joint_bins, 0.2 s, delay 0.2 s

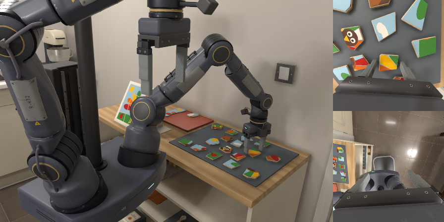R joints -24 11 17 67 -20 115 34, 354 -130 453, 0 0 -100, 0 -100 0, 110. L joints 10 38 -46 90 17 48 88, 397 517 29, 0 0 -100, 59 80 0, 67. Torso joints 534. Base. Camera 644 -570 587, -51 79 -35, 84 55 2

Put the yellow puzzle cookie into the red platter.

128 128 128 128 128 128 128 255 128 128 128 128 128 128 128 119 128 128 128 128
